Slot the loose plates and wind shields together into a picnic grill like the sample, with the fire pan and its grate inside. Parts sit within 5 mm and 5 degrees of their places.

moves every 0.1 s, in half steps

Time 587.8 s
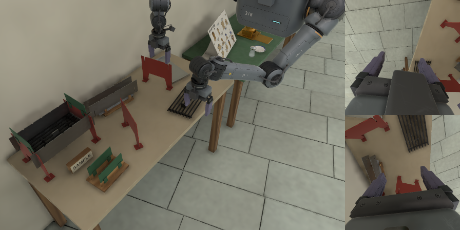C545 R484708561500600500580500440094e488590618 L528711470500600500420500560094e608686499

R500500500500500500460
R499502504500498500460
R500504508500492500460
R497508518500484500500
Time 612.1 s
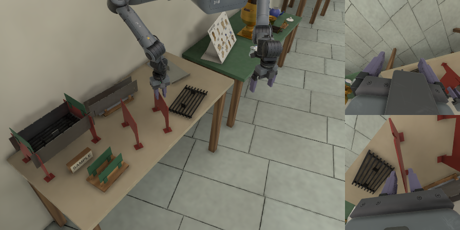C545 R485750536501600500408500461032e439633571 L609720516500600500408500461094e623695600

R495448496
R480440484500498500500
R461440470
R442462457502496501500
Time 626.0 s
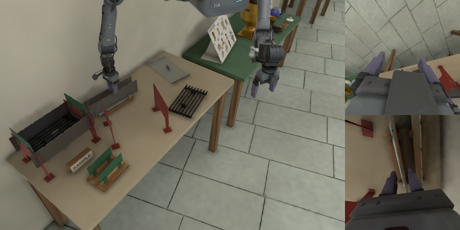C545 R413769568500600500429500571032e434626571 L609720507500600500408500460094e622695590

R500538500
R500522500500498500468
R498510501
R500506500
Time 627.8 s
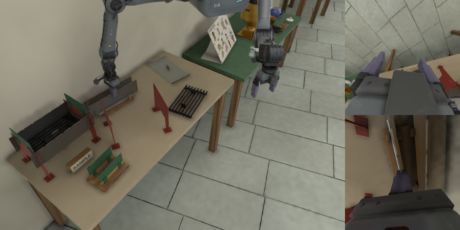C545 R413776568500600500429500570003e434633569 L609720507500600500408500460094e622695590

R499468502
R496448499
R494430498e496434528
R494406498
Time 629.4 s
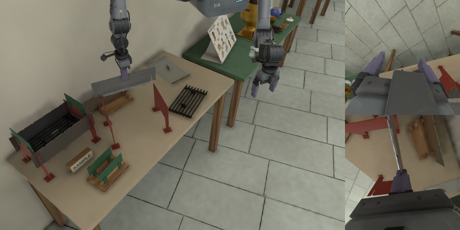C545 R440727544499600501458499591003e443590581 L609720507500600500408500460094e622695590

R527508472499510498500
R510500488
hold
hold
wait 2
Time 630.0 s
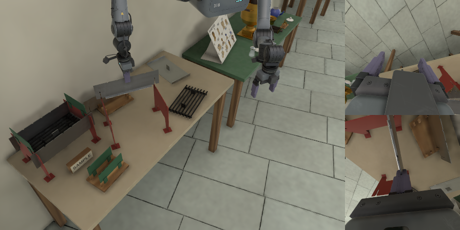C545 R442728542500600500461500592003e441593579 L609720507500600500408500460094e622695591

hold
R499496498
hold
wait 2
R501502498
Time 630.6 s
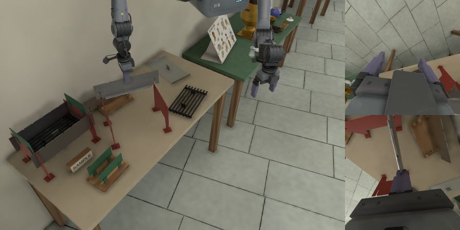C545 R442728541500600500461500592003e441593579 L609720507500600500408500460094e622695591

R501514498500502500500
R501528498
R498538499
R498540499
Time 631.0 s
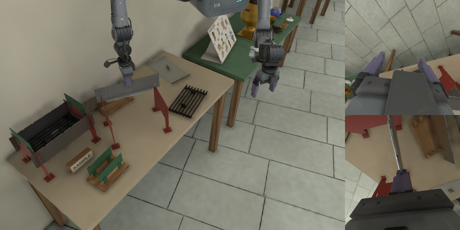C545 R442735541500600500462500592003e439599576 L609720507500600500408500460094e622695591

R498536499
R499530498
R500526500
R498528499
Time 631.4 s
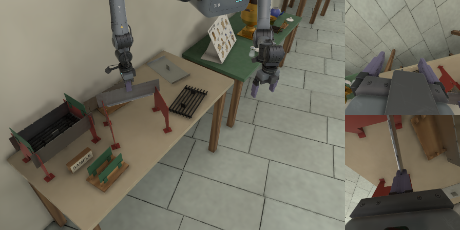C545 R442744541500600500462500592003e438606573 L609720507500600500408500460094e622695591

R498532499
R500532500500500500500
R498528499
R498518499
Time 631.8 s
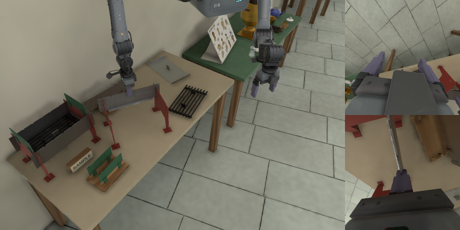C545 R442752541500600500461500592003e436612570 L609720507500600500408500460094e622695591

R498508499
R499500498
hold
hold
R500500500499500502529
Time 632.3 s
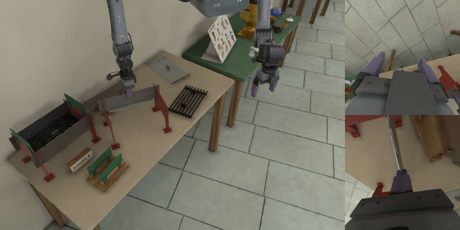C545 R442753541500600501461499592003e436614570 L609720507500600500408500460094e622695591

R500498500
hold
hold
hold
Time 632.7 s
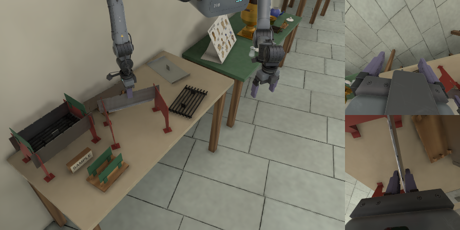C545 R442753541499600500461499592018e436614570 L609720507500600500408500460094e622695591

R500500500
hold
hold
hold
hold
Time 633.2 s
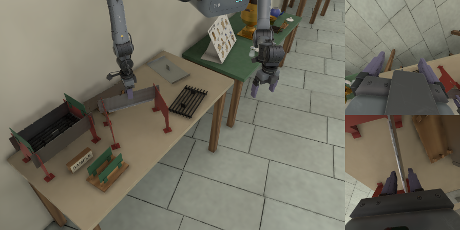C545 R442753541499600500461499592032e436614570 L609720507500600500408500460094e622695591

R500486500
R500470500
R498452501
R492442508501498498500
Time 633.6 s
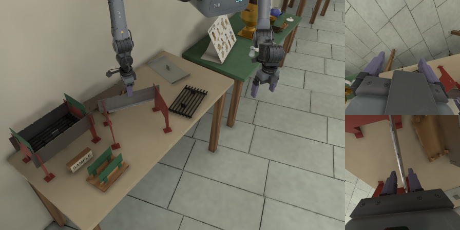C545 R442749541499600500461499592032e437608572 L609720507500600500408500460094e622695591

R469454529501492498500
R448478552500484500500
R437512563500480500500
R435540563500480500500
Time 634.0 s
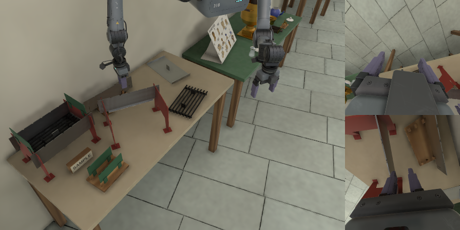C545 R431742551499600500452499588032e439601575 L609720507500600500408500460094e622695591

R437554563500482500500
R434554565500482500500
R434552565500480500500
R435552563500480500500
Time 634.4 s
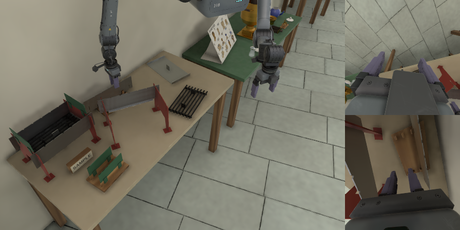C545 R417754565500600501439500580032e436611572 L609720507500600500408500460094e622695591

R438550559500482500500
R446544553499484502500
R460532539499488502500
R476520525500494500500
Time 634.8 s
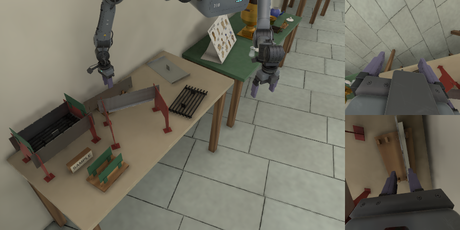C545 R405764576500600501430499572032e434623570 L609720507500600500408500460094e622695591

R489508509
hold
R500500500
hold
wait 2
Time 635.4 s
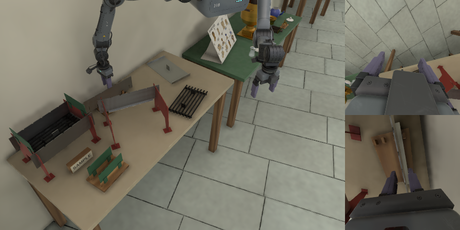C545 R404765578500600500430499571032e434625570 L609720507500600500408500460094e622695591

hold
R502500501
hold
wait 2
R498510499500498500500
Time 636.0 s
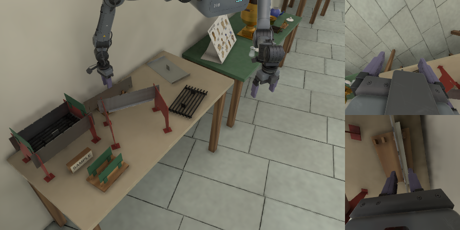C545 R404765578500600500430499571032e434625570 L609720507500600500408500460094e622695591

R500522500
R502538501
R500546500
R500538500
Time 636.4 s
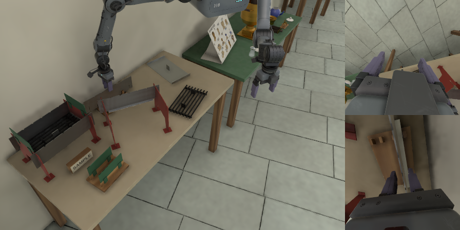C545 R404772578500600501429499571032e434633569 L609720507500600500408500460094e622695591

R500522500498500499468
R498510499
R499506502
hold
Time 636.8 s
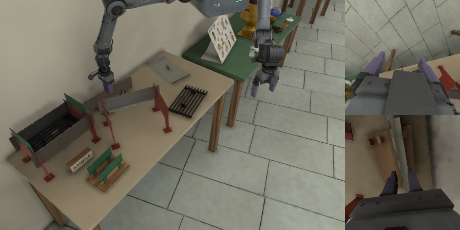C545 R404776578500600500429500571023e434637568 L609720507500600500408500460094e622695591

hold
R498500499
R498500499
hold
hold
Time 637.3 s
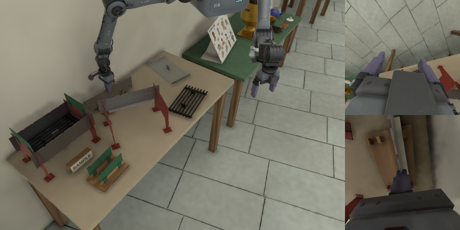C545 R404776578500600500429500570003e434637568 L609720507500600500408500460094e622695591

R498486499
R498470499
R496446499
R496422499
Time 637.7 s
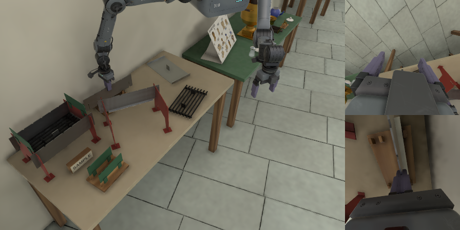C545 R404770578500600500429500570003e434631569 L609720507500600500408500460094e622695590

R499404498e503404519
R502394494e510394524
R509392484500502500500e519396522
R516394473500504500500e526400518
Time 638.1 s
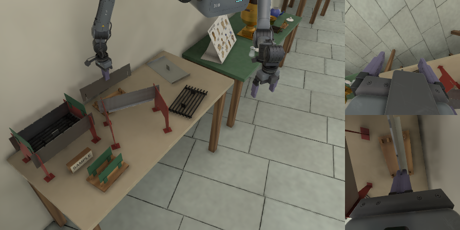C545 R405749576500600500429500571003e437609573 L609720507500600500408500460094e622695590

R526402458500506500500e531408515
R536412446500508500500
R546428434500510500500
R552444425498510499500
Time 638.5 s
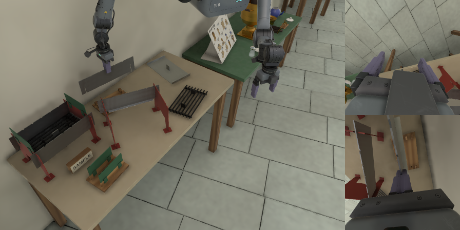C545 R412732567500600501433499574003e444590575 L609720507500600500408500460094e622695591

R559462417498510499500
R560474413500512500500
R562484412500512500500
R560490411498512499500
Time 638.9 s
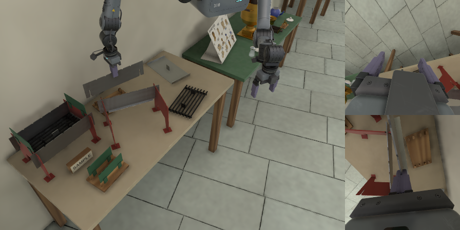C545 R425725549500600501440499580003e448586573 L609720507500600500408500460094e622695591

R562494412498512499500
R560492411500512500500
R560492411500510500500
R563492410498510499500
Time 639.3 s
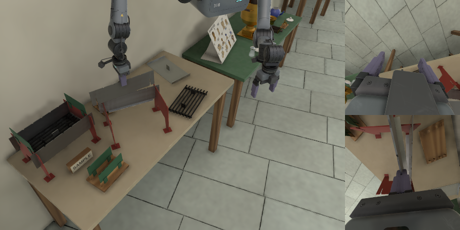C545 R440724527500600501449499586003e448590567 L609720507500600500408500460094e622695591

R563494410498512499500
R562494413498512499500
R559498417498510499500
R550504427498510499500e501548461
